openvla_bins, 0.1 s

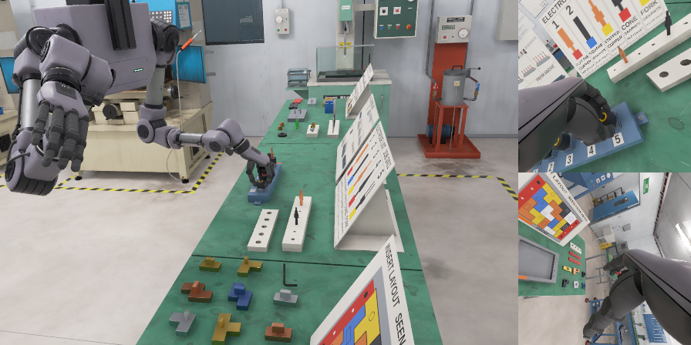R -336 -19 690, -23 96 -15, 68 5 -73, 96, tips 15 -12 123, 26 105 124, 5 106 125, -16 106 122, -40 102 103. L 4 38 1512, 5 93 38, -100 2 9, 24, tips 15 -28 124, 22 -68 125, 5 -68 125, -11 -40 64, -27 -38 57. Base. Camera 666, -6 -92 -38

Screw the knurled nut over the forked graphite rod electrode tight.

128 128 128 128 128 128 255 128 128 128 128 128 128 128 128 128 128 128 128 128 128 128 128 128 129 129 143 134 25 128 128 128 128 128 128 128 128 128 128 128 127 128 128 127 128 128 128
